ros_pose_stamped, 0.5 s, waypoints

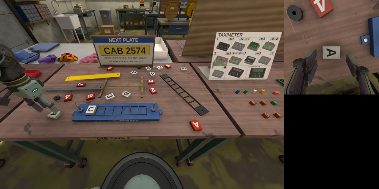R 512 432 60, -1 0 -100, -24 -97 0, 64. Base. Head 0 45. Camera 237 0 422, 71 0 -71, 0 -100 0
pose: {position: {x: 0.5123, y: 0.4325, z: 0.0598}, orientation: {x: -0.993, y: 0.122, z: 0.004, w: 0.001}}
gripper: {position: 0.0637}
base: {forward: 0.0000, left: 0.0000, turn_left: 0.000}
head: {pan: -0.002, tilt: 0.783}

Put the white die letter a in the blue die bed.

pose: {position: {x: 0.5125, y: 0.4333, z: 0.0313}, orientation: {x: -0.993, y: 0.120, z: 0.004, w: 0.002}}
